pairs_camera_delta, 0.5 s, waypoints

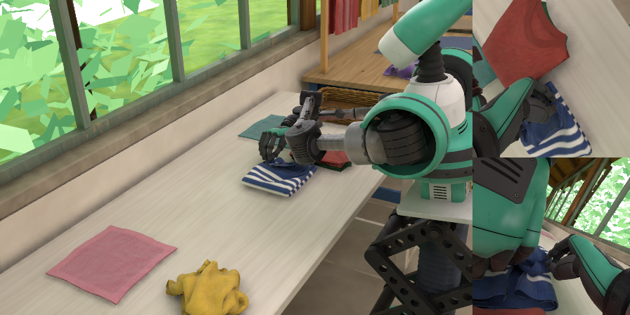R 120 3 1833, -30 94 -15, -64 -32 -70, 0, tips 17 47 121, 21 60 126, 4 53 124, -12 50 122, -28 52 109. L 234 23 1775, -31 94 -14, -38 -26 -89, 0, tips 17 -44 122, 22 -59 126, 4 -55 124, -13 -51 122, -28 -53 109. Base. Camera 880, -7 -89 -45

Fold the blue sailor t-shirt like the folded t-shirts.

R: position x=+3 y=-4 z=+4 rotation rx=+0.6 ry=+0.1 rz=-0.3 grip=+18 thumb thumb_x=-3 thumb_y=-20 thumb_z=+4 index index_x=+0 index_y=+4 index_z=-1 middle middle_x=+0 middle_y=+11 middle_z=+1 ring ring_x=+0 ring_y=+14 ring_z=+0 little little_x=+1 little_y=+12 little_z=+0 | L: position x=+3 y=-5 z=+3 rotation rx=+0.3 ry=-0.1 rz=+0.0 grip=+18 thumb thumb_x=-2 thumb_y=+17 thumb_z=+3 index index_x=-2 index_y=-6 index_z=+0 middle middle_x=+1 middle_y=-10 middle_z=+1 ring ring_x=+0 ring_y=-14 ring_z=+0 little little_x=+1 little_y=-11 little_z=+0 | base forward=+0 left=+0 turn_left=+0.0
